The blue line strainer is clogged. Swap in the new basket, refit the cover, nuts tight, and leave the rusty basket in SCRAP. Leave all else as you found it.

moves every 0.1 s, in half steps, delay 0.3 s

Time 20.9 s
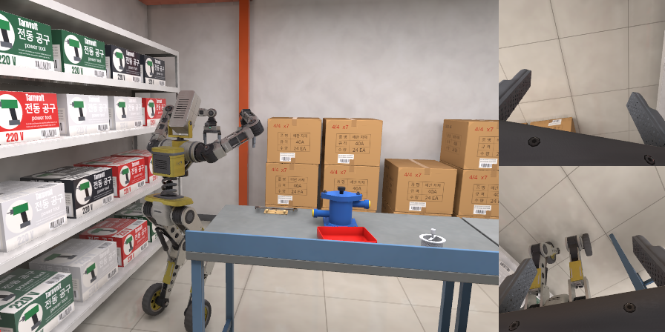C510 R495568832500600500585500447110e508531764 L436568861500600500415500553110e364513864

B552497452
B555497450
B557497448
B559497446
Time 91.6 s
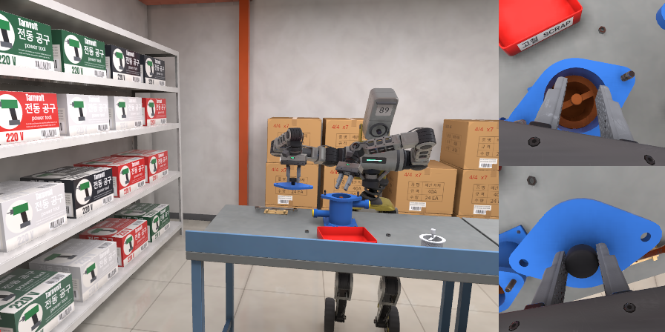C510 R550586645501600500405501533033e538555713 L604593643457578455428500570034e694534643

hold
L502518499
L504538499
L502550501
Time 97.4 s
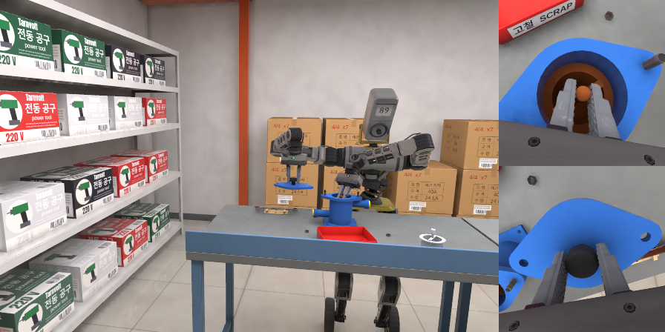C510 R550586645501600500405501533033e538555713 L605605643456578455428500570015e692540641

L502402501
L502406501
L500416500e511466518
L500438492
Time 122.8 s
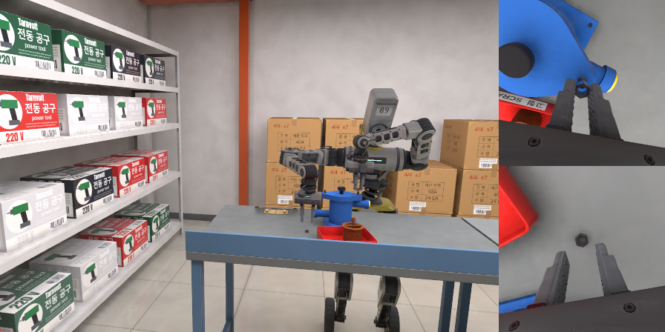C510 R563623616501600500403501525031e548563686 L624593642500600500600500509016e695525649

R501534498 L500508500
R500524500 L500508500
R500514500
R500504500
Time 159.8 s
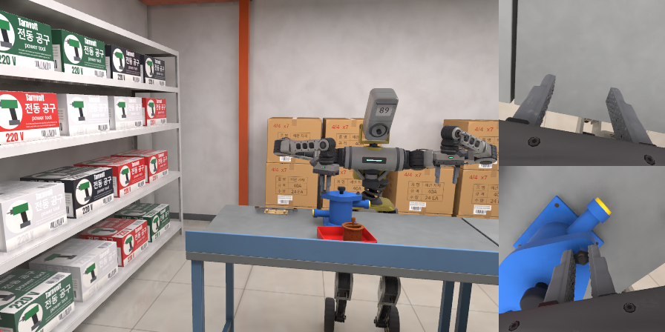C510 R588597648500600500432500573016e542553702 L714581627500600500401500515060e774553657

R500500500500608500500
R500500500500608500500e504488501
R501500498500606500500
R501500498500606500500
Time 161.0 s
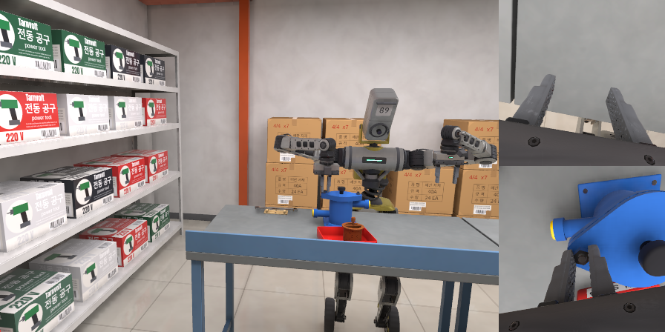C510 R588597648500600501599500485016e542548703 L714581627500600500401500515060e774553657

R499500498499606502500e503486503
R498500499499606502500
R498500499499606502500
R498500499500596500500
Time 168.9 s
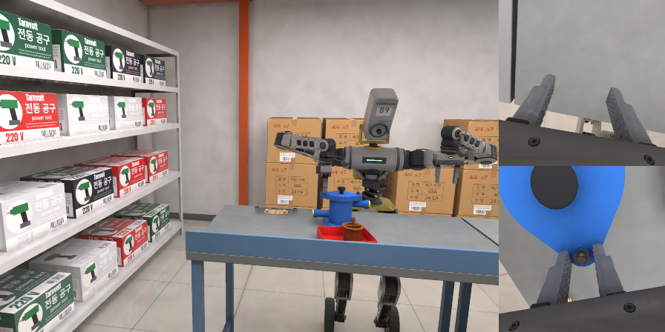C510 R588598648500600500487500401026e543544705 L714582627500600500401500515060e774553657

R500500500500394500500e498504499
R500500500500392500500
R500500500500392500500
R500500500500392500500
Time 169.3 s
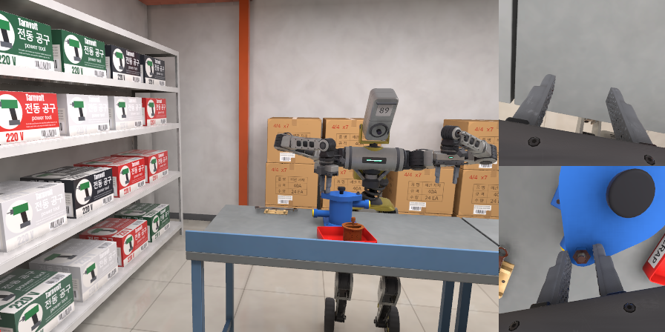C510 R588598648500600500562500422026e543547704 L714581627500600500401500515060e774553657

R500500500500394500500e498506499
R500500500500394500500
R500500500500392500500
R500500500500392500500e498508499
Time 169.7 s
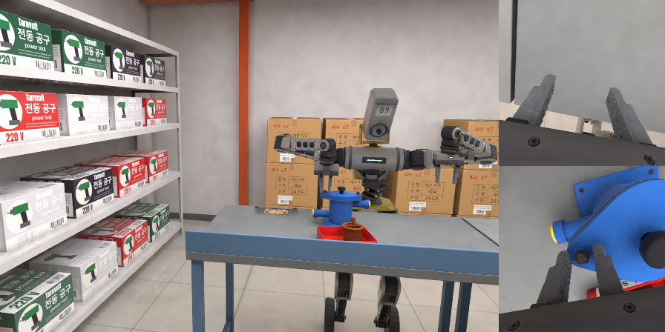C510 R588598648500600500600500493026e542548703 L714581627500600500401500515060e774553657

R500500500500394500500
R500500500500394500500
R500500500500392500500e501504498
R500500500500392500500
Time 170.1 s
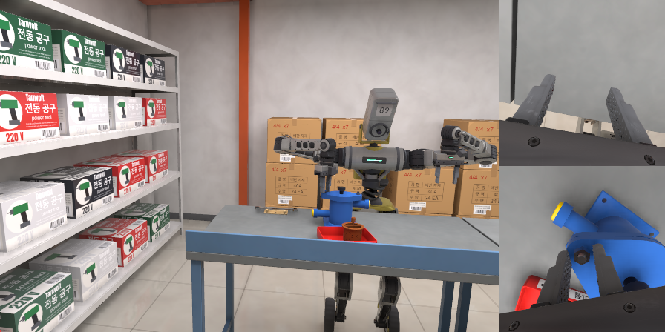C510 R588598648499600500573500568026e542550703 L714582627500600500401500515060e774553657

R500500500500392500500
R500500500502394501500e498504499
R500500500502400501500
R500500500500428500500
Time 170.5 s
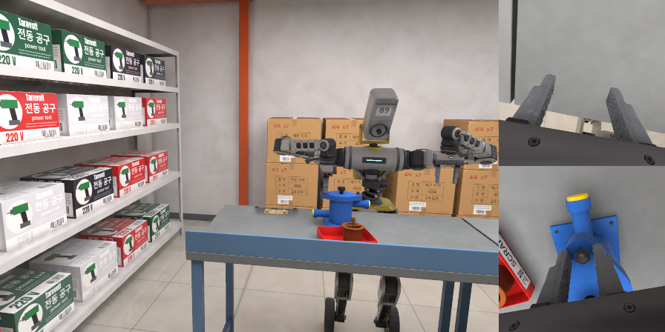C510 R588598648500600499500501600026e542551703 L714581627500600500401500515060e774553657

R500502500500462500500
R500500500500486500500
hold
hold
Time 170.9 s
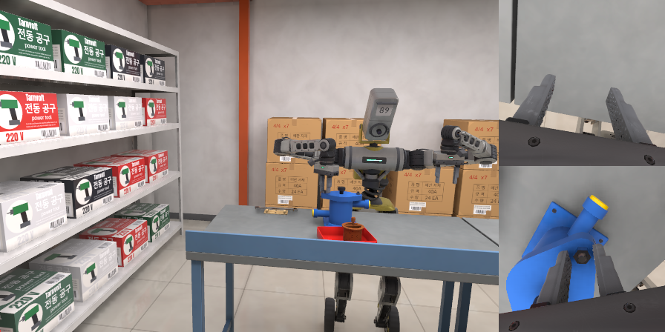C510 R588598648500600500435500576026e542553703 L714581627500600500401500515060e774553657

R500500500500500500474
hold
hold
hold
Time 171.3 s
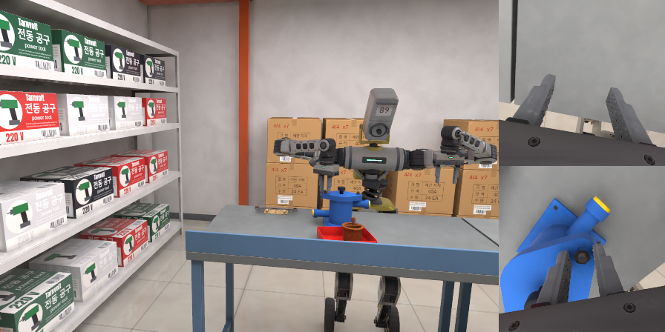C510 R588598648500600499431500572026e542553702 L714581627500600500401500515060e774553657

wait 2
R500500500500546500500
R500500500500592500500e501492502
R500500500500606500500
R500500500500606500500
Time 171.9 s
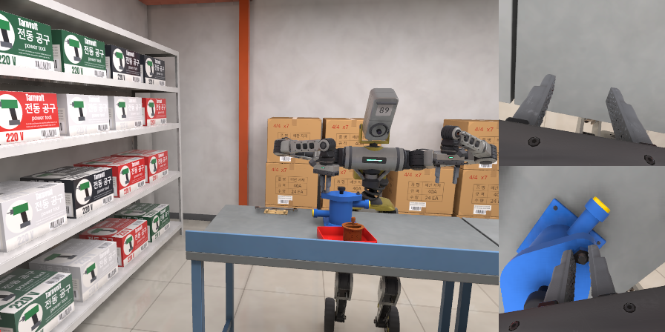C510 R588598648500600499430500572016e542553702 L714581627500600500401500515060e774553657

R500500500500608500500e501488502
R500500500500608500500
R500500500498608499500
R500500500498608499500
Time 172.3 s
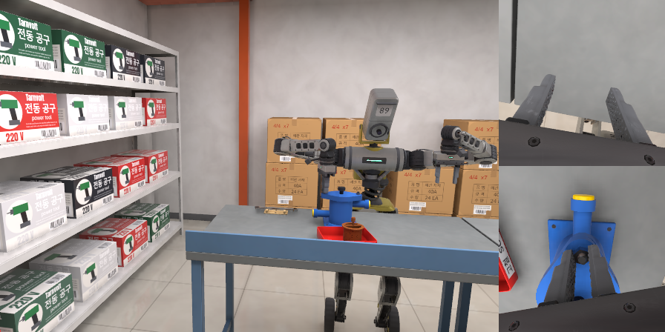C510 R588598648500600500498500600016e542552703 L714581627500600500401500515060e774553657

R500500500500608500500e501490502
R500500500500608500500
R501500498500608500500
R500500500500606500500
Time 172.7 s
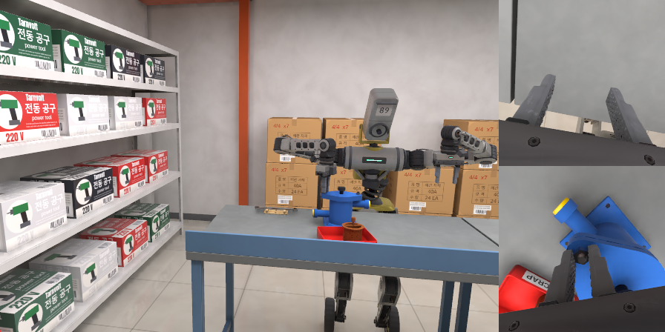C510 R588598648500600500572500569016e542550703 L714581627500600500401500515060e774553657

R500500500500606500500e503488503
R500500500500608500500
R500500500500608500500
R500500500500606500500
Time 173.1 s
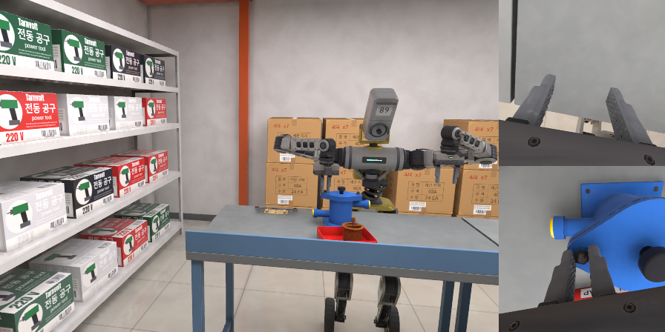C510 R588598648500600500600500494016e542549703 L714581627500600500401500515060e774553657

R500500500500594500500e504488501
R500500500500576500500
R498500499500554500500
R498500499500538500500
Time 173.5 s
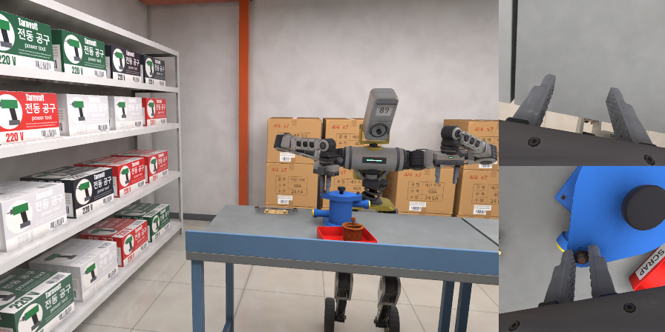C510 R588598648500600500564500423016e543547704 L714581627500600500401500515060e774553657

R500500500500530500500
R500500500499528502500
R500500500499528502500
R500500500500526500500
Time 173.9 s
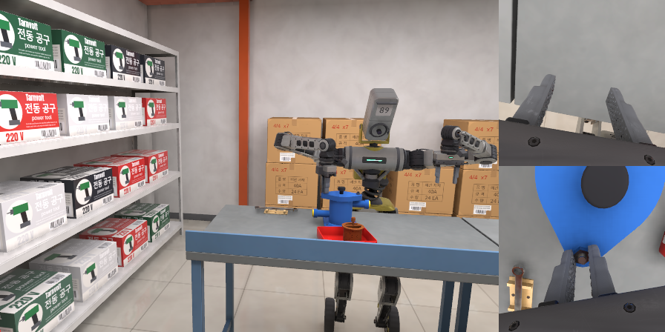C510 R588598648501600500524500403016e543545705 L714581627500600500401500515060e774553657

R500500500501518498500
hold
hold
R500500500500502500514
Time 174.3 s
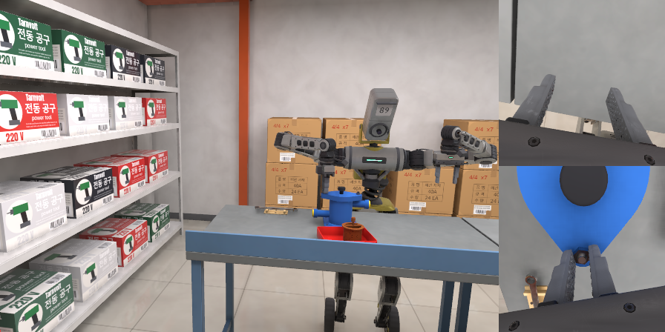C510 R588598648500600500507500400017e543545704 L714581627500600500401500515060e774553657

hold
hold
hold
hold
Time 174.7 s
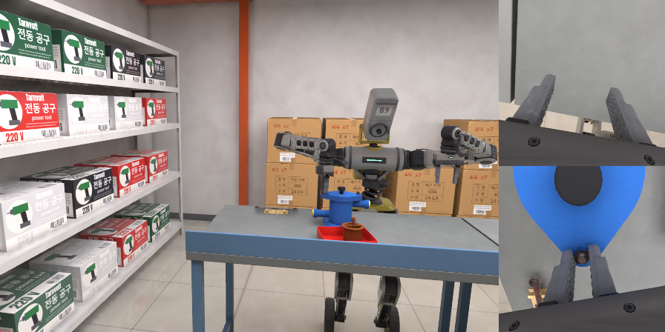C510 R588598648501600500502500400025e543545705 L714581627500600500401500515060e774553657

R500490500
R500478500
R500472500
R498474499499496502505
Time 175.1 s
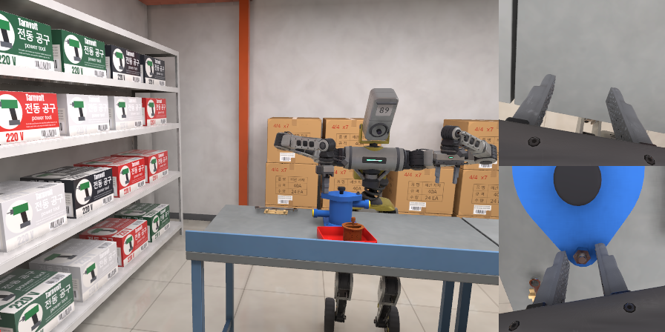C510 R588598648501600500501500400031e543545705 L714581627500600500401500515060e774553657

R497480503500486500500
R494488507502472501500
R488496513502456501500e496500513
R482502518500442500500
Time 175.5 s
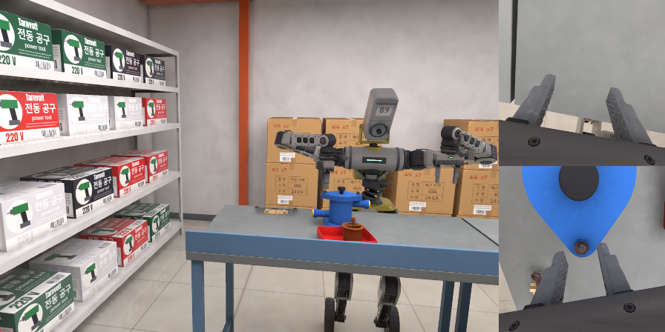C510 R588592648500600500504500400036e544543705 L714581627500600500401500515060e774553657

R478504525498436499500
R472506529500436500500
R472510529502436501500
R472514529500436500500
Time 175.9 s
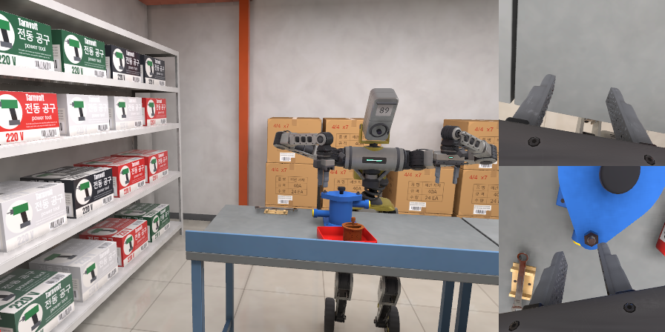C510 R584591651500600500540500408036e542544708 L714582627500600500401500515060e774553657

R472516529500436500500
R470516531500436500500
R470518531500436500500
R472518529500436500500
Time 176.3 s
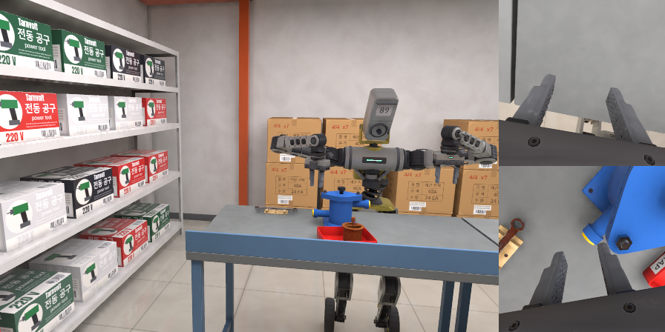C510 R578594658500600500578500438036e539550715 L714581627500600500401500515060e774553657

R472518529500436500500
R472518529502436501500
R472520529500436500500
R472520529500436500500
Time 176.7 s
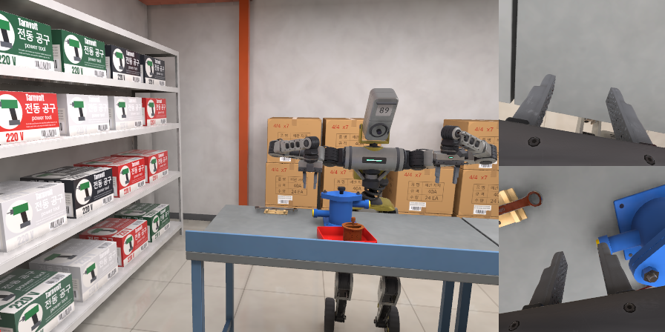C510 R572598664500600500598500482036e536557724 L714581627500600500401500515060e774553657

R472518531500436500500
R472518531500436500500
R470518529499436502500
R472518529500436500500
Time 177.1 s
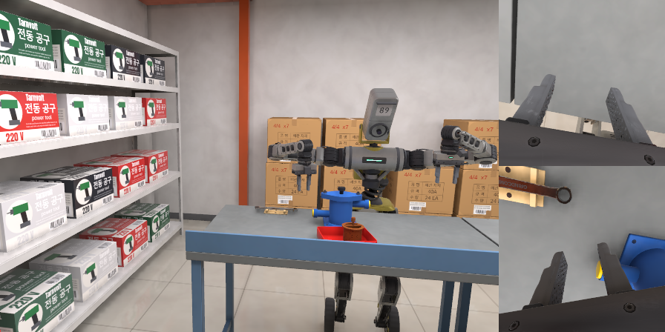C510 R565602671500600500595500531036e536563733 L714581627500600500401500515060e774553657

R472518529500436500500
R472518529502436501500e510528535
R475518526502436501500e510528530
R480514519500438500500e509522526
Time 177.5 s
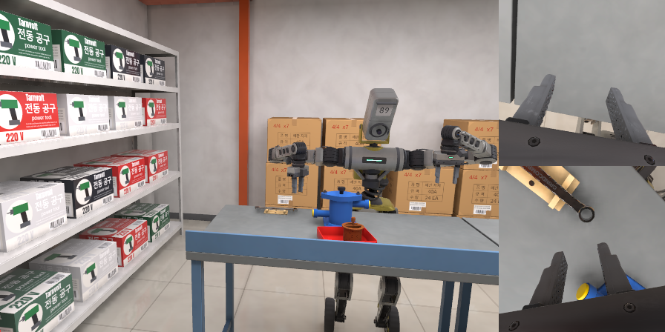C510 R559606677500600499569500572036e537569743 L714581627500600500401500515060e774553657

R487512515500448500500
R493512510500464500500
R495506503500480500500
hold
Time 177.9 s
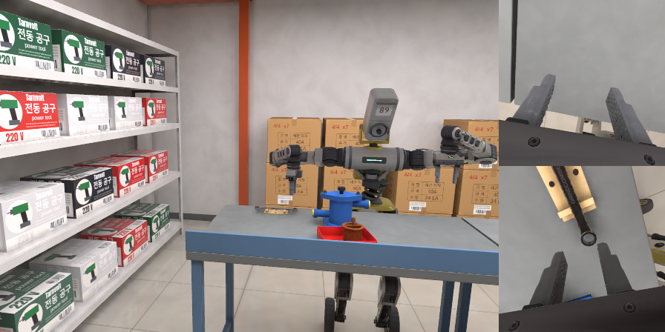C510 R554610683500600500529500596036e539574750 L714581627500600500401500515060e774553657

hold
R502500501
R499502502
R489514503
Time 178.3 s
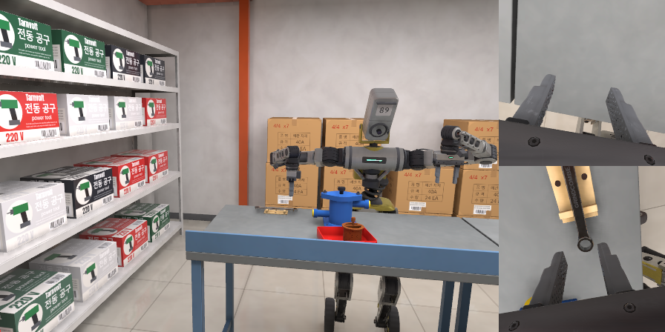C510 R553611683500600500516500599036e539575752 L714581627500600500401500515060e774553657

R474526505
R455536509500502500500
R442540512
R449542510
R467544507499500502500e507514511
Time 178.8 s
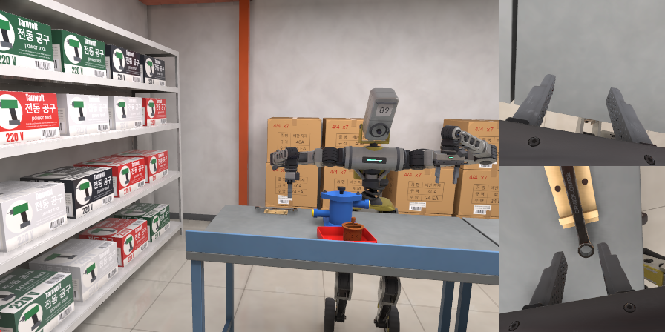C510 R550614684500600500516500599036e540576753 L714581627500600500401500515060e774553657

R484544504
R496542501
R500536500
R500530500
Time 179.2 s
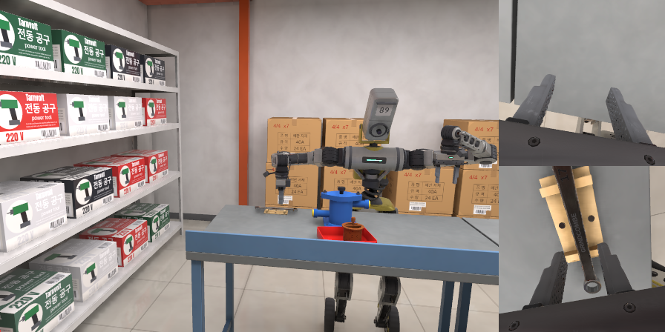C510 R540622686500600500517500598036e542578758 L714581627500600500401500515060e774553657

R501516498
R501504498
hold
hold
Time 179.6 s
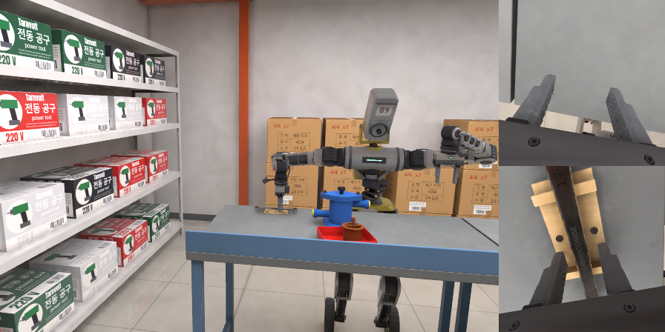C510 R539632686500600500517500598036e542579758 L714581627500600500401500515060e774553657

R499500502500500500464
hold
hold
hold
R500492500
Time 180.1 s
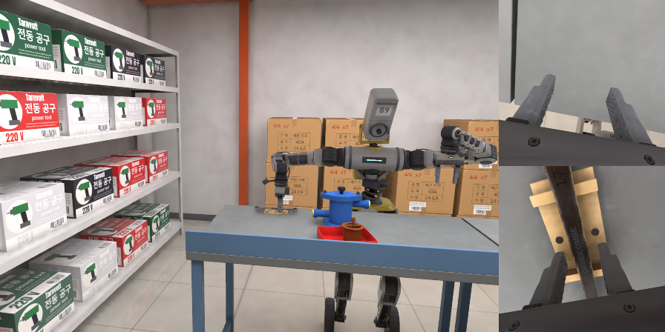C510 R539632686500600500517500598029e542578758 L714581627500600500401500515060e774553657

R500478500
R501464498
R501454498
R500448500
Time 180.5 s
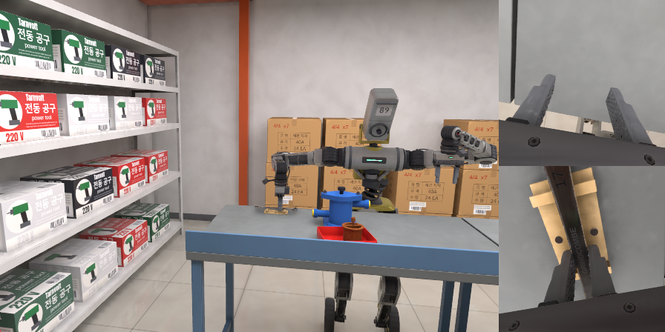C510 R539631686500600500517500598016e542578759 L714581627500600500401500515060e774553657

R500446500
R505444497e494500486
R514444496502498501500e491498481
R528442492500494500500
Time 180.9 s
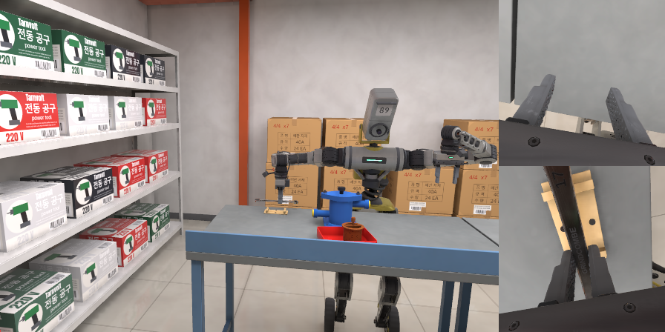C510 R539621686500600500517500599016e542578758 L714581627500600500401500515060e774553657

R546442487500492500500
R566444482500490500500
R580444478500490500500
R587446476500490500500
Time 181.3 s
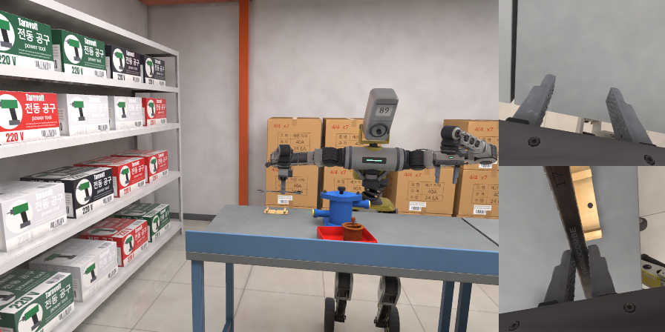C510 R544608685500600499514501599016e540577754 L714581627500600500401500515060e774553657

R589450475501490498500
R589454475501492498500
R591460475500492500500
R591468475500490500500e502438430
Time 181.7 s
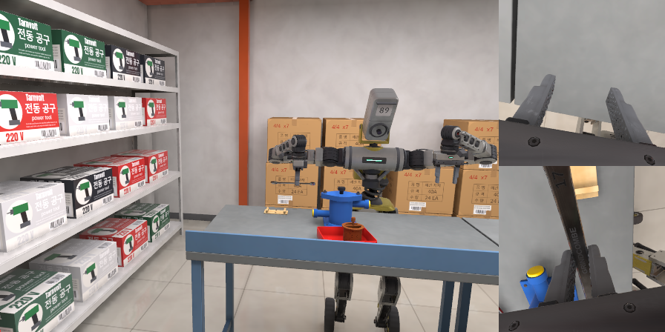C510 R562596680499600500507500600016e537569744 L714581627500600500401500515060e774553657

R589478475501490498500e510434432
R589486475501490498500
R592494473499490498500
R592498473499490498500
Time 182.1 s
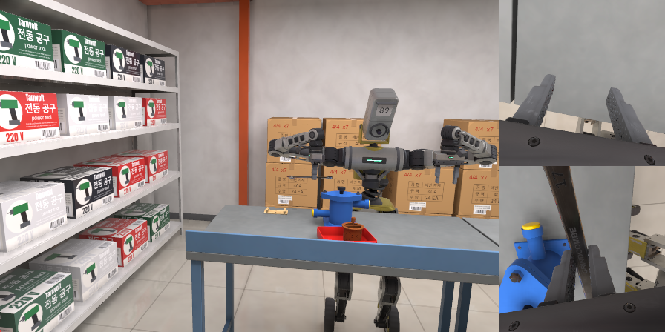C510 R582588675499600500500500600016e536557728 L714581627500600500401500515060e774553657

R592500473501490498500
R592502473500492500500e545450420
R592502473498492499500e552454424
R592502473499490498500e560462424
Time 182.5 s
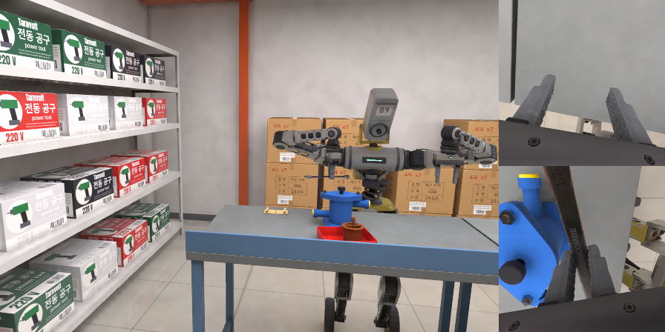C510 R602586670499600500492500600016e541544711 L714581627500600500401500515060e774553657

R590504473501490498500e564468427
R590506473499490498500e571472432
R592506473499490498500e574478435
R592506473498490499500e579482440
